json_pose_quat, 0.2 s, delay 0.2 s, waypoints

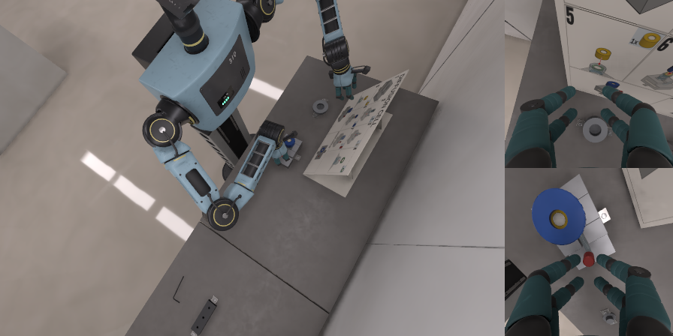R 270 -36 78, 0 0 -100, 88 -48 0, 21, tips 19 -19 131, 19 18 131, -19 15 130, -19 -15 130. L 390 321 125, 32 8 -94, 26 -97 0, 36, tips 19 26 131, 19 -26 131, -19 -25 131, -19 26 131. Base. Camera 516 -283 995, -32 15 -94, 83 53 -19
{"right": {"position": [0.270, -0.036, 0.078], "rotation": [0.000, 0.861, 0.509, -0.001], "gripper": 0.021, "thumb": [0.019, -0.019, 0.131], "index": [0.019, 0.018, 0.131], "middle": [-0.019, 0.015, 0.130], "ring": [-0.019, -0.015, 0.130]}, "left": {"position": [0.390, 0.321, 0.125], "rotation": [0.020, -0.977, -0.129, -0.168], "gripper": 0.036, "thumb": [0.019, 0.026, 0.131], "index": [0.019, -0.026, 0.131], "middle": [-0.019, -0.025, 0.131], "ring": [-0.019, 0.026, 0.131]}, "base": [0.000, 0.000, 0.000]}

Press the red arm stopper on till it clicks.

{"right": {"position": [0.270, -0.036, 0.095], "rotation": [-0.001, 0.863, 0.506, -0.003], "middle": [-0.019, 0.018, 0.131], "ring": [-0.019, -0.018, 0.131]}, "left": {"thumb": [0.019, 0.026, 0.130], "index": [0.019, -0.026, 0.130]}, "base": [0.001, 0.000, 0.001]}
